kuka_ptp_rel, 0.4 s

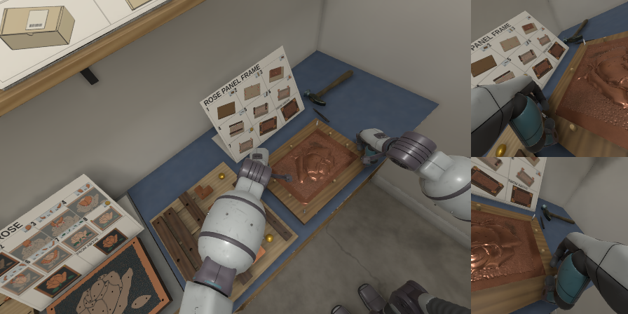R joints 7 14 -16 121 -17 -88 49, 534 -211 831, 4 -2 -100, 85 -53 4, 11, tips 24 36 133, 26 80 135, 8 55 91. L joints 61 45 -76 96 44 -42 28, 700 132 833, 5 -2 -100, -85 53 -5, 11, tips 25 -36 133, 26 -80 136, 8 -55 93. Torso joints 556. Base. Camera 341 328 1607, 52 -16 -84, -52 -84 -16

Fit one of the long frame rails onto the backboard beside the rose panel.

R: PTP_REL {A1 1.82, A2 0.06, A3 -0.31, A4 2.44, A5 0.48, A6 -3.93, A7 -1.01}
R: GRIP(11.4)
R: SET_middle({middle_x 0.0, middle_y -0.8, middle_z 1.0})
L: PTP_REL {A1 1.25, A2 2.42, A3 1.25, A4 5.24, A5 0.85, A6 -3.51, A7 1.23}
L: GRIP(11.4)
L: SET_thumb({thumb_x -1.2, thumb_y 0.5, thumb_z 0.3})
